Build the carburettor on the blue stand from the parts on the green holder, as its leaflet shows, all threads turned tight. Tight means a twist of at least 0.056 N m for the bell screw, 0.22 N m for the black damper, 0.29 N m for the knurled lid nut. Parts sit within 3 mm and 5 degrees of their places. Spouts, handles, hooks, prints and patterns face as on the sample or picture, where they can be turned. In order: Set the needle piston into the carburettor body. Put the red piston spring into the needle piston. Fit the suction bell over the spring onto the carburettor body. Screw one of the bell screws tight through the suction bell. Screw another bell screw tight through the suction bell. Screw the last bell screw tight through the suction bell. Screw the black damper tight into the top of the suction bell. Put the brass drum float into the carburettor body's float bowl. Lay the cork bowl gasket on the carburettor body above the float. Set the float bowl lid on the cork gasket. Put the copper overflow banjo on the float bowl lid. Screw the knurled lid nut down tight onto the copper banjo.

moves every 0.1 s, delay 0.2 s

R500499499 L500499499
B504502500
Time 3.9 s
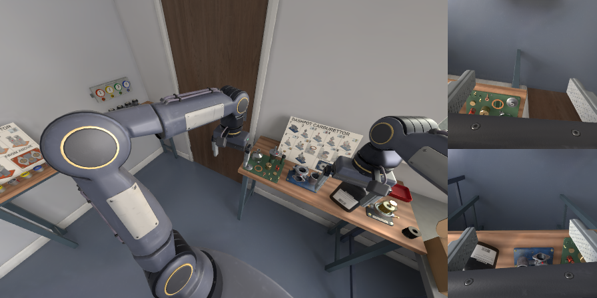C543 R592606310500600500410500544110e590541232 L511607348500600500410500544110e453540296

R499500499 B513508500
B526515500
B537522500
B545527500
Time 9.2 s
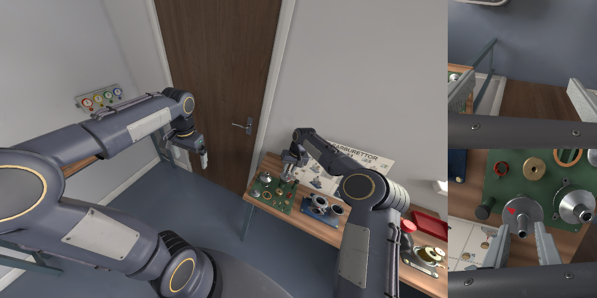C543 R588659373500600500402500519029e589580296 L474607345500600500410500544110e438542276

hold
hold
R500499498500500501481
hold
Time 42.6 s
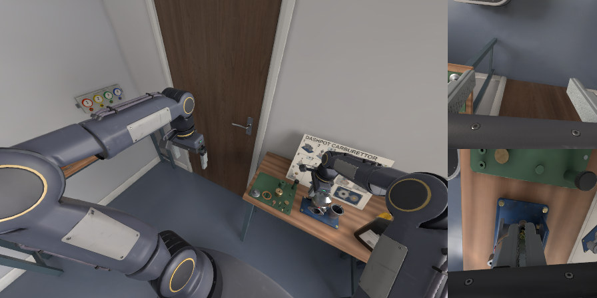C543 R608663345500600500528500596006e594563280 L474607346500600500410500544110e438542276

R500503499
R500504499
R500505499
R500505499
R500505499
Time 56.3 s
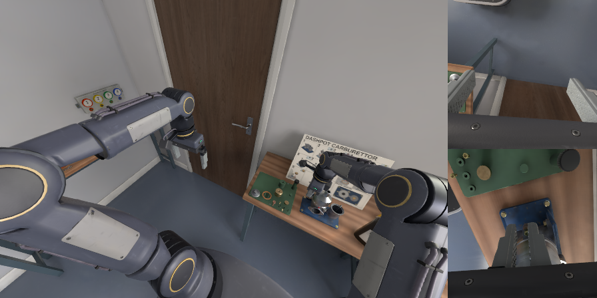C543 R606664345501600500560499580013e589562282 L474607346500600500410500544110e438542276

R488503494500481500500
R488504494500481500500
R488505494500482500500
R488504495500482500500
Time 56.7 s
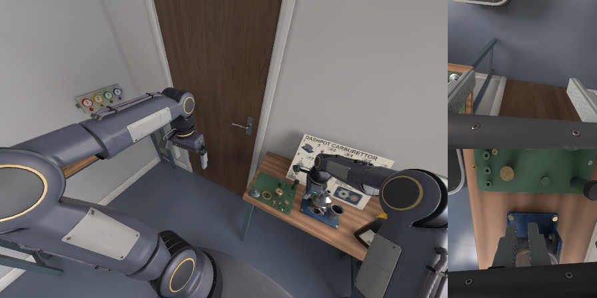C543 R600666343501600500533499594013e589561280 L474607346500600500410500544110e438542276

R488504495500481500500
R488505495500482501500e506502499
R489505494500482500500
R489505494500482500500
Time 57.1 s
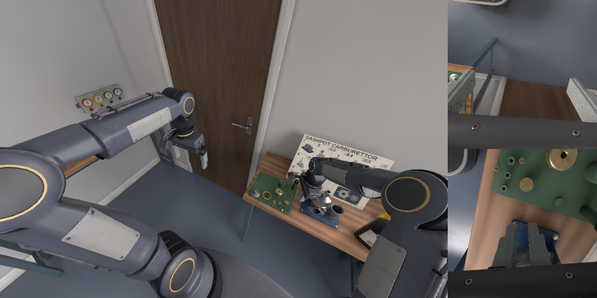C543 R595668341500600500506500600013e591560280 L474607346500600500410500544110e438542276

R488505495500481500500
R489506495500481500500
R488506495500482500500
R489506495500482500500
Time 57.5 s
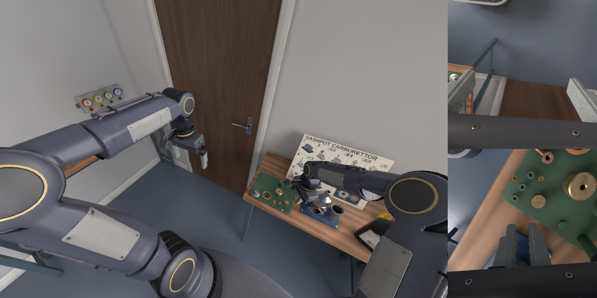C543 R590671339500600500477500597013e591561280 L474607346500600500410500544110e438542276

R488506495500482500503
R489506495500482500500
R489506495500481500500
R489506495500481500500
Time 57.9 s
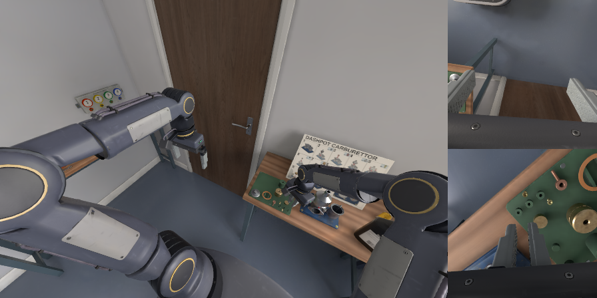C543 R585674338500600500451500587013e591561280 L474607346500600500410500544110e438542276

R489507495500482500500
R489507495500481500500
R491508495500481500500
R492509496500482500500
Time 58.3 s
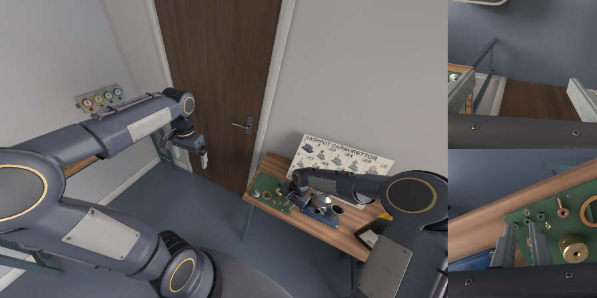C543 R580677336500600500428500569016e592563281 L474607346500600500410500544110e438542276

R494509497500484500500
R497506498500490500500
hold
hold
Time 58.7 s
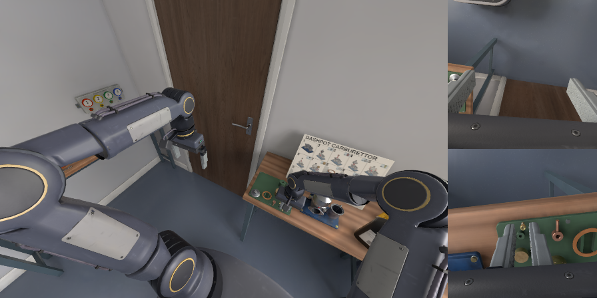C543 R577681335500600500414500551016e592565283 L474607346500600500410500544110e438542276

hold
R500503498
R500507498
R500510499
R500510499e504508505
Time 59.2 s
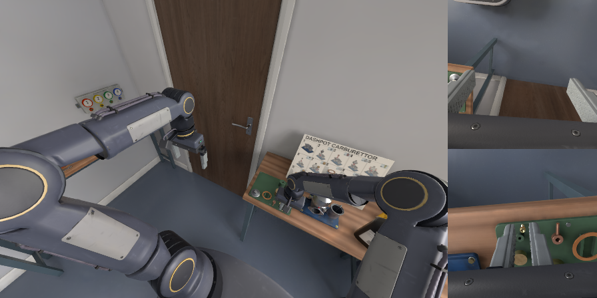C543 R577682335500600500414500551016e592565284 L474607346500600500410500544110e438542276

R500505499e504505503
Re502502501
R500500499
R500500499500500500491
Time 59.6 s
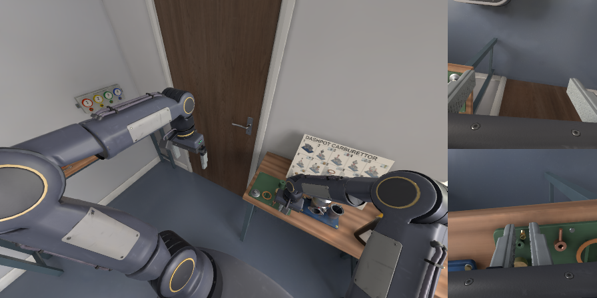C543 R577685335500600500414500551016e593568285 L474607346500600500410500544110e438542276

hold
hold
hold
R500499499500500500497
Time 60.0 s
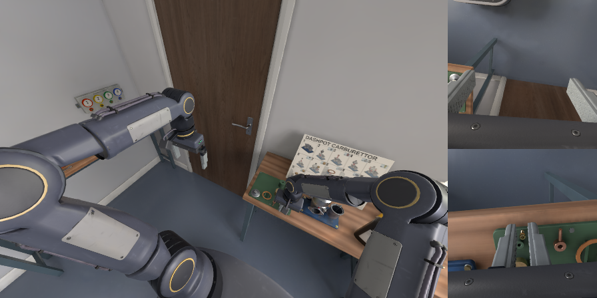C543 R577685335500600500414500551007e593568285 L474607346500600500410500544110e438542276

hold
hold
hold
R501495499
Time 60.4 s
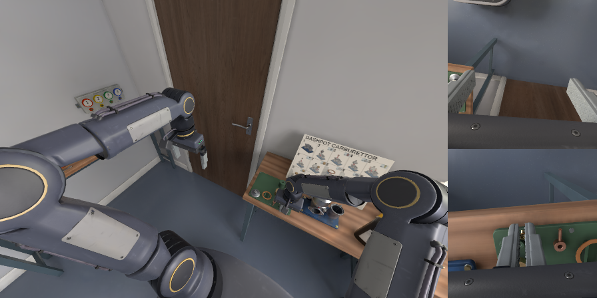C543 R577685335500600500414500551006e593568285 L474607346500600500410500544110e438542276

R502489498500499500500
R510480495500493500500
R520474491500486500500
R528475487500483500500
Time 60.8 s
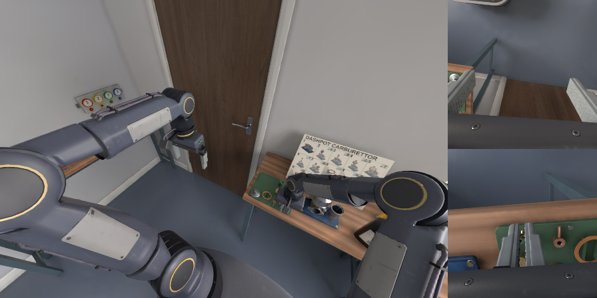C543 R579680334500600500412500547006e595565282 L474607346500600500410500544110e438542276

R533479485500482500500
R535482485500482500500
R535484486500483500500
R535484487500483500500
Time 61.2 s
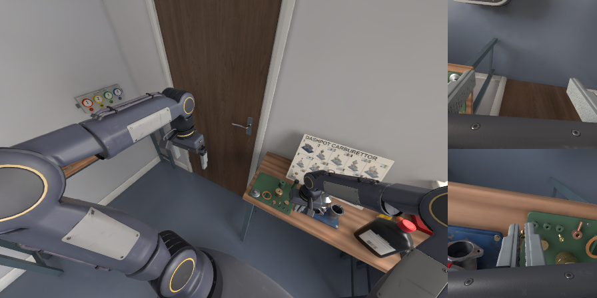C543 R593671328500600500402500522006e603561270 L474607346500600500410500544110e438542276

R536483490500483500500
R537483495500483500500
R537485500500482500500
R532493503500484500500
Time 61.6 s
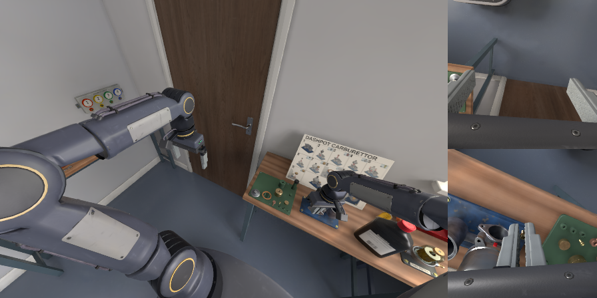C543 R609664325500600501400500497006e610560260 L474607346500600500410500544110e438542277

R526501505500487500500
R513504503500492499500
R504503501
hold
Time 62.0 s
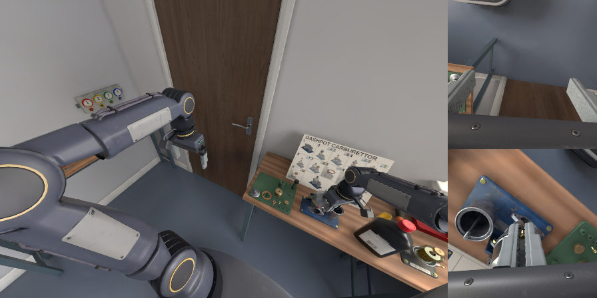C543 R619663326500600500403500477006e614563259 L474607346500600500410500544110e438542276

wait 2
R499500499
R499502499
R499503499
R500504499
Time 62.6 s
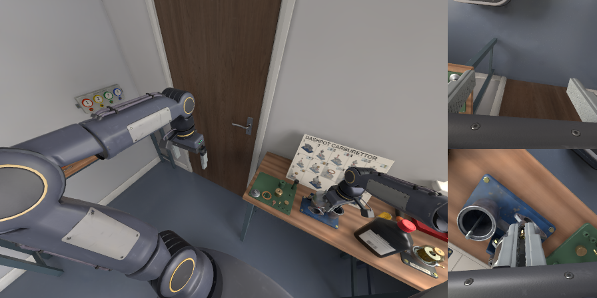C543 R620664326500600500403501477006e614563260 L474607346500600500410500544110e438542276

R500505499
R500506499
R499505499
R499504499
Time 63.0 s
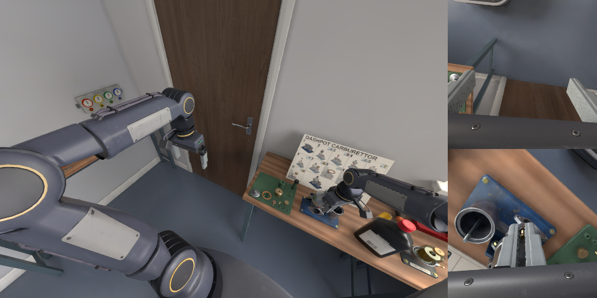C543 R620666326500600500403501477006e614564261 L474607346500600500410500544110e438542277

hold
hold
R499502498500502500500
R499502498500513500500
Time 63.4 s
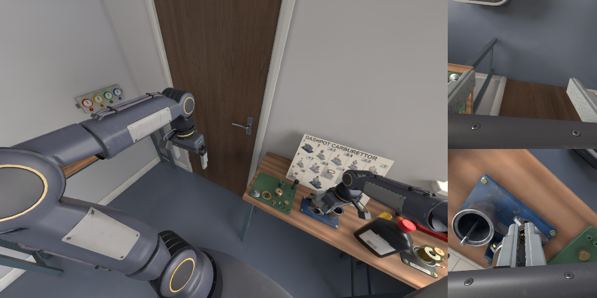C543 R620667327500600501403501477006e614565261 L474607346500600500410500544110e438542277

R498503498499526501500
R498503498500531501500
R498503499500530500505
R499503499499519500500
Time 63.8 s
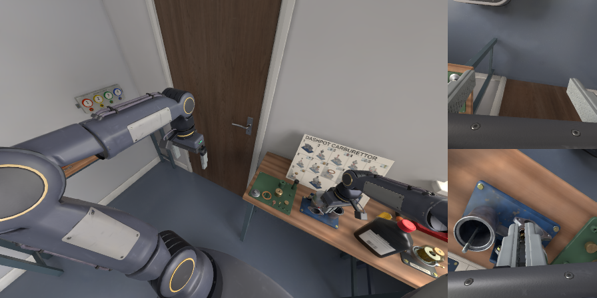C543 R619667326500600501400500503006e613563262 L474607346500600500410500544110e438542277

hold
hold
R499499499500498500500
R500499499500487500500
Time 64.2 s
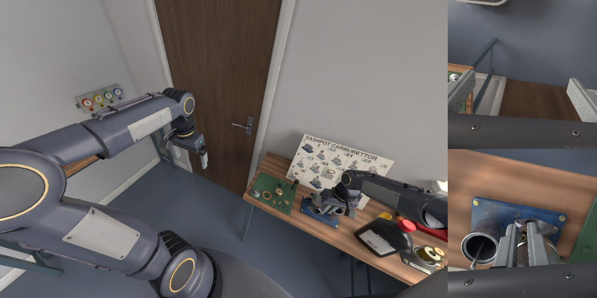C543 R619668326500600500403500525011e611563263 L474607346500600500410500544110e438542277

R501499499500477500500e508505495
R501499499501482500500
hold
hold
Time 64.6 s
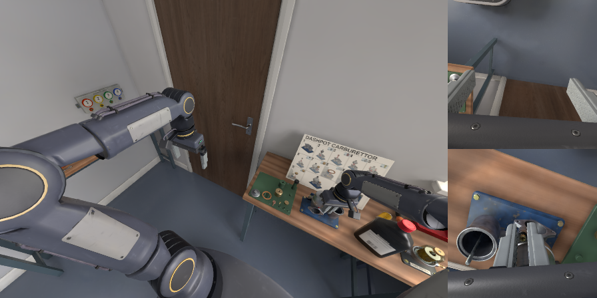C543 R619668326500600500400500504011e613564262 L474607346500600500410500544110e438542276

hold
R502499498
R505498498
R504498502
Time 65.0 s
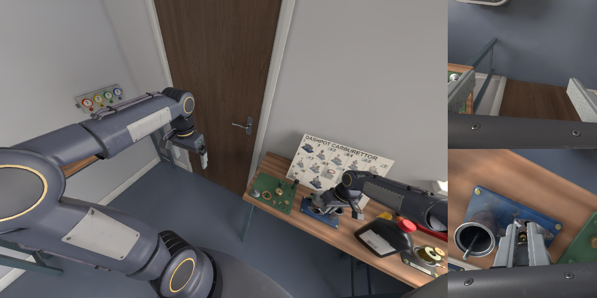C543 R620668326500600501400500501011e614564262 L474607346500600500410500544110e438542276

R502498507
R497498507
R493498502
R493499493
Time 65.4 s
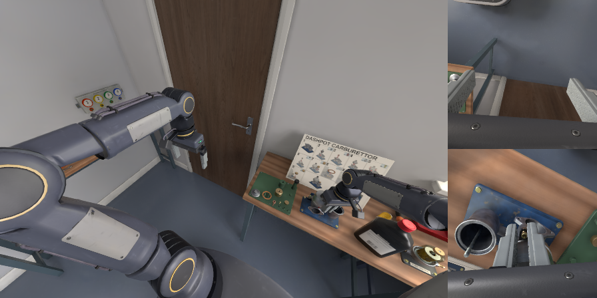C543 R619667328500600500400500501011e613565263 L474607346500600500410500544110e438542277

R496499489
R502499491
R507499497
R508499505
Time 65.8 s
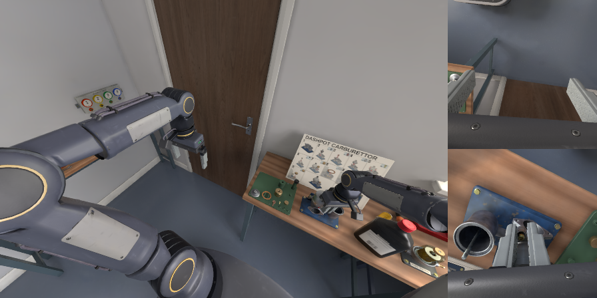C543 R619667325500600501400500501011e613563261 L474606346500600500410500544110e438542276

R503500510
R497500508
R491500501
R491500493
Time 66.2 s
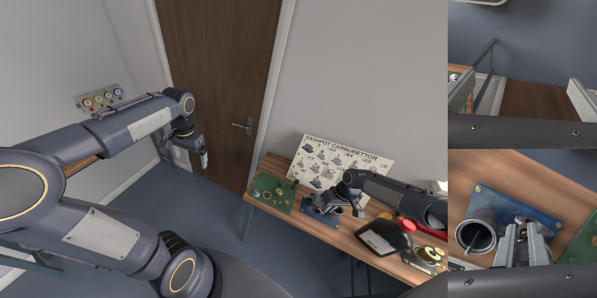C543 R620667328500600500400500501011e614565263 L474607346500600500410500544110e438542277

R495499489
R502499491
R508499497
R509499505
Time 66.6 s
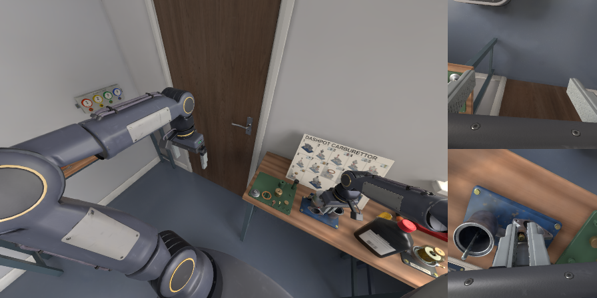C543 R619667325500600501400500501011e613563261 L474606346500600500410500544110e438542276

R504500510
R497500509
R491499502
R490499493
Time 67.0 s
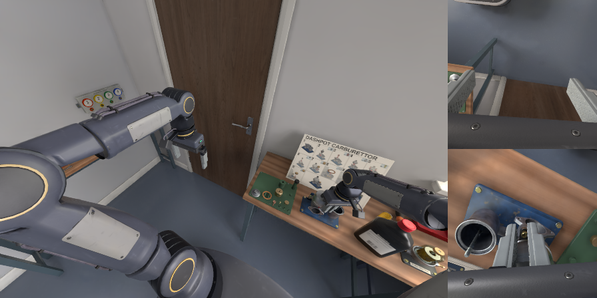C543 R620667328499600500400499501011e613565263 L474607346500600500410500544110e438542277

R495499488
R502498491
R508498497
R509499505
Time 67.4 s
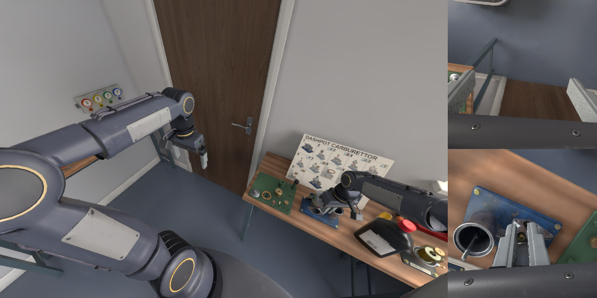C543 R619667325500600501400500501011e613563261 L474606346500600500410500544110e438542276

R504500510
R497500509
R491500501
R490500493500500499500
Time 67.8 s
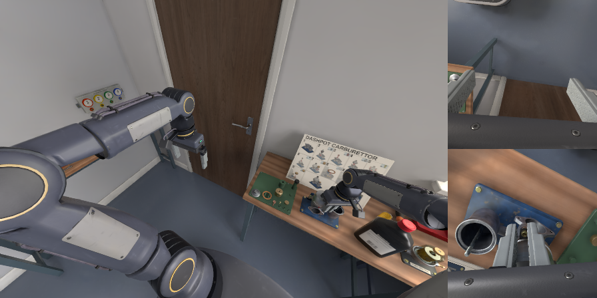C543 R620667328499600500400499501011e613565263 L474607346500600500410500544110e438542277

R495499489
R502499491
R508499497
R509499505
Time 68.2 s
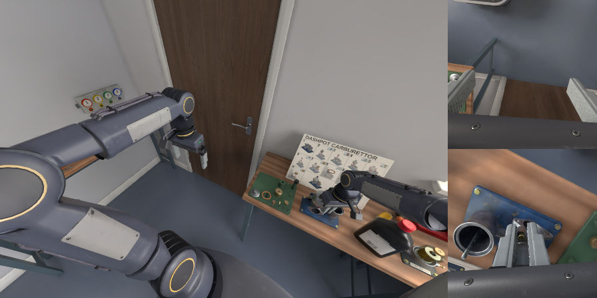C543 R619667325501600500400501501011e612563262 L474606346500600500410500544110e438542276

R504499510
R497500509
R491499502
R490499493
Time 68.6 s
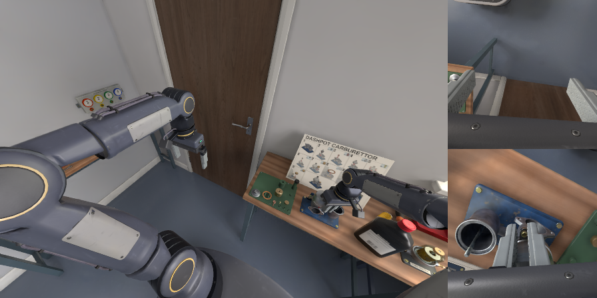C543 R620667328500600500400500501011e613565264 L474607346500600500410500544110e438542277

R495499489
R502499490
R508498497
R509499505
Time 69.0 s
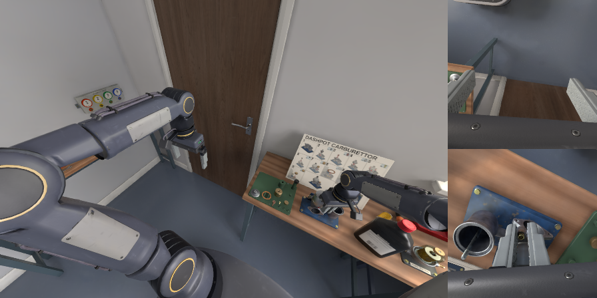C543 R619668325501600500400501501011e612563262 L474606346500600500410500544110e438542276

R504500510
R497500509e501504505
R491500502
R490500493
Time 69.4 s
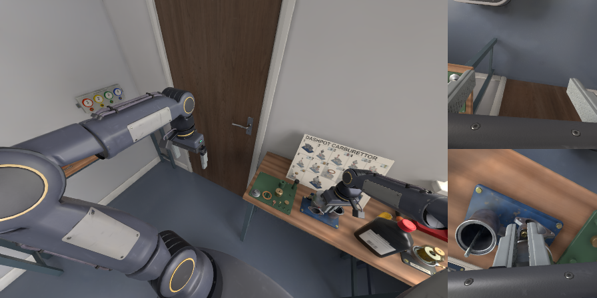C543 R620667328500600500400500501011e613565263 L474607346500600500410500544110e438542277

R495499489
R502499490
R508499495
R509499504
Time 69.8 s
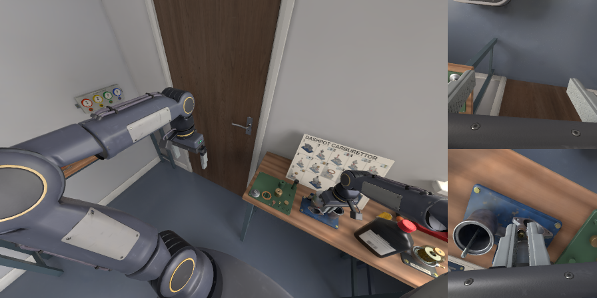C543 R619667326501600501400501501011e613563261 L474607345500600500410500544110e438542276

R504500509
R497500509
R491500504
R490500494
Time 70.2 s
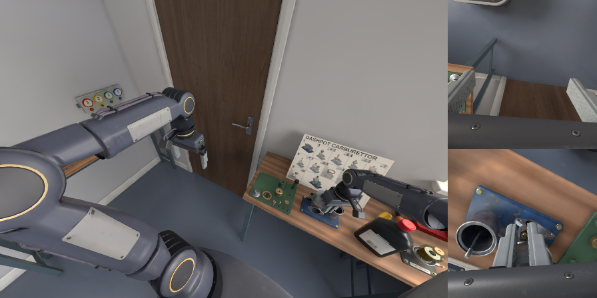C543 R620667328500600500400500501011e614565263 L474607346500600500410500544110e438542277

R495499489
R502499490
R508499496
R509499504
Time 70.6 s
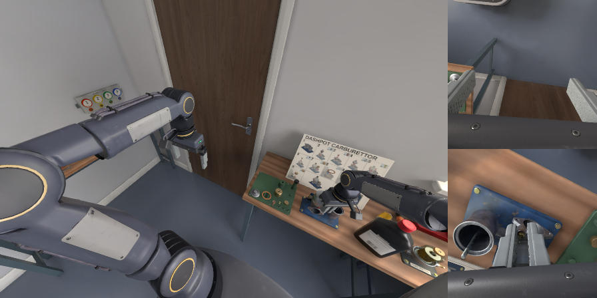C543 R619667326501600501400501501011e613563261 L474607346500600500410500544110e438542276

R504499509
R497499509
R491500504
R490500494
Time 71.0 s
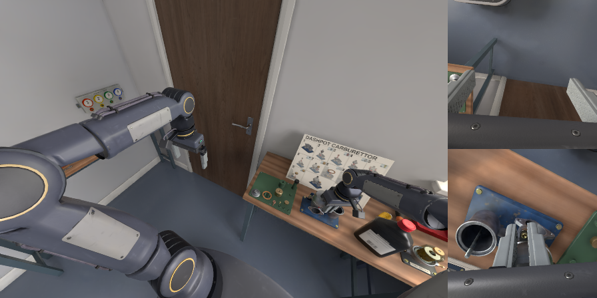C543 R620667328500600500400500501011e613565263 L474607346500600500410500544110e438542277

R494499489500499500500
R498499491500492501500
R502499498499486501500
R502499500499490501500
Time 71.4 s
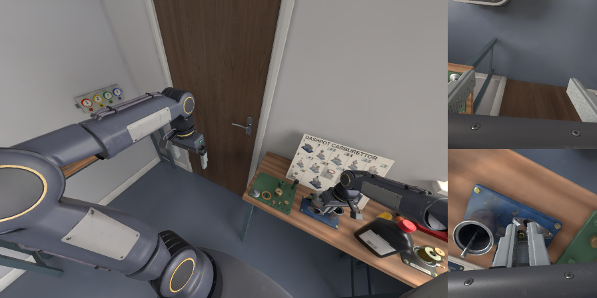C543 R618667326501600501400501496011e612563261 L474607345500600500410500544110e438542276

hold
hold
hold
R500499499500500500495
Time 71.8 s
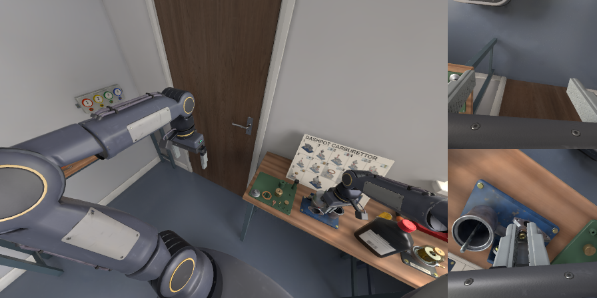C543 R619667326500600500401500488011e614564262 L474607346500600500410500544110e438542276

hold
hold
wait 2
R499500500500500500497
R499500500500501500500
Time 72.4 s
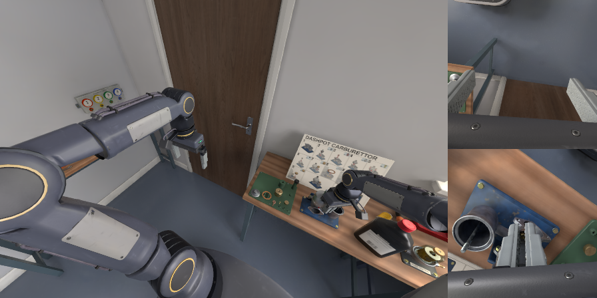C543 R619667326500600500401500488006e614564262 L474607346500600500410500544110e438542276

R499500500500508500505
R499500500500515500500
R498500500500519500500
R499500500500519500500
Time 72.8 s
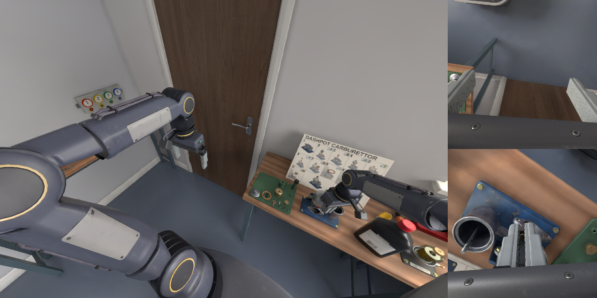C543 R619667326500600500400500496006e613564262 L474607346500600500410500544110e438542277

R499500500501511500500
R500500500501504500500
hold
hold
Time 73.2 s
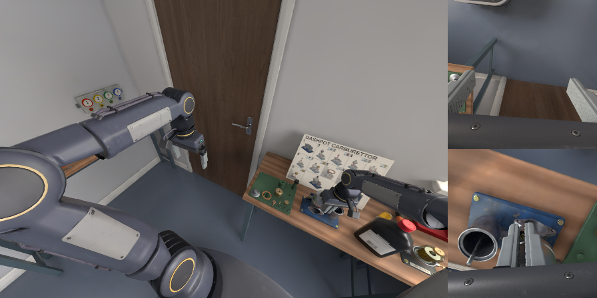C543 R619667326500600500401500516006e612563263 L474607346500600500410500544110e438542277

hold
hold
R500500500500501500510
R500500500500500500506
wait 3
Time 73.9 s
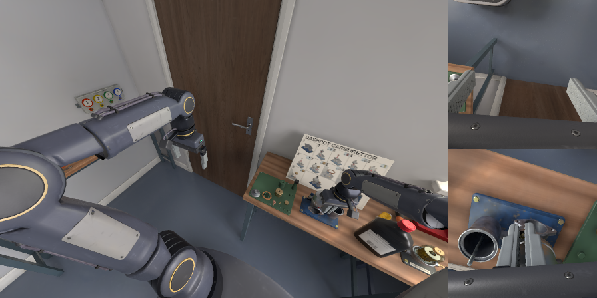C543 R619667326500600500401500516006e612563263 L474607346500600500410500544110e438542277

hold
hold
hold
R499495499
R498492498500499500500
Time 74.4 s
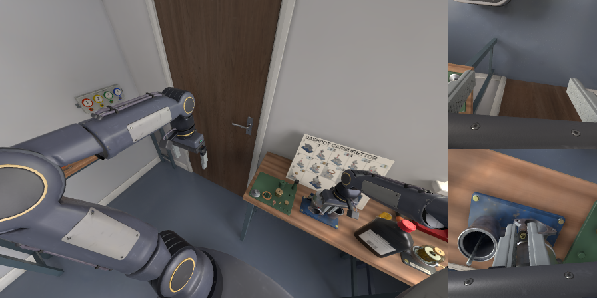C543 R619667327500600500401500516012e612563263 L474607346500600500410500544110e438542276

R493489497500492500500
R488488495500485500500
R483492493500482500500
R480499492500481500500
